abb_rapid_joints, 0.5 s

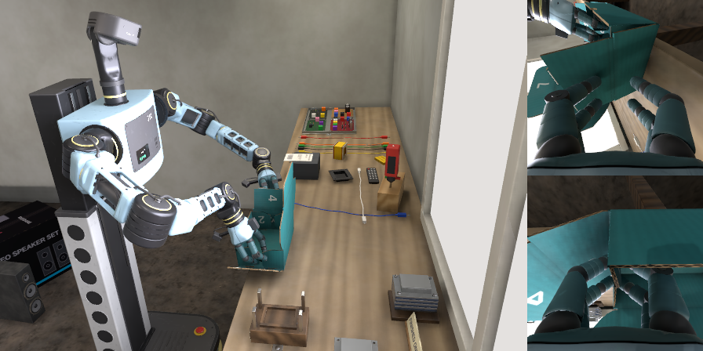R joints 73 38 -104 116 39 -73 1, 453 -99 35, 44 0 -90, 2 100 1, 0, tips 18 -2 129, 19 11 129, -19 6 126, -19 -7 126. L joints 14 62 -43 100 139 -38 -104, 459 157 82, 33 -89 -33, 2 35 -93, 37, tips 19 27 131, 19 -26 131, -19 -27 131, -19 27 131. Torso joints 650. Base. Camera 686 -1113 776, -18 89 -42, 98 17 -6
T_ROB_R: MoveAbsJ [72.9,38.4,-103.7,115.8,39.3,-72.9,1.1], vmax, fine, tool0;
T_ROB_R: g_MoveTo 0.0;
T_ROB_R: Set_thumb [18.4,-2.3,129.4];
T_ROB_R: Set_index [18.6,11.0,129.5];
T_ROB_R: Set_middle [-18.6,6.4,126.2];
T_ROB_R: Set_ring [-18.6,-7.2,126.5];
T_ROB_L: MoveAbsJ [14.4,62.3,-42.7,100.3,139.1,-37.9,-103.6], vmax, fine, tool0;
T_ROB_L: g_MoveTo 37.3;
T_ROB_L: Set_thumb [18.6,27.4,131.0];
T_ROB_L: Set_index [18.6,-26.1,130.8];
T_ROB_L: Set_middle [-18.6,-27.3,131.2];
T_ROB_L: Set_ring [-18.6,26.7,131.4];
Set_torso [650.5];
Set_base [0.0,0.0,0.0];

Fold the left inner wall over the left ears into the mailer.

T_ROB_R: MoveAbsJ [72.6,38.2,-104.0,115.1,39.4,-72.5,0.8], vmax, fine, tool0;
T_ROB_R: Set_thumb [19.2,11.6,121.4];
T_ROB_R: Set_index [18.6,-7.4,120.6];
T_ROB_R: Set_middle [-18.6,-6.1,119.5];
T_ROB_R: Set_ring [-18.6,5.3,119.9];
T_ROB_L: MoveAbsJ [48.3,58.2,-66.1,109.1,91.2,-50.7,-50.2], vmax, fine, tool0;
T_ROB_L: g_MoveTo 39.1;
T_ROB_L: Set_index [18.6,-28.4,131.4];
T_ROB_L: Set_middle [-18.6,-27.7,131.5];
Set_base [-0.1,-0.1,0.0];
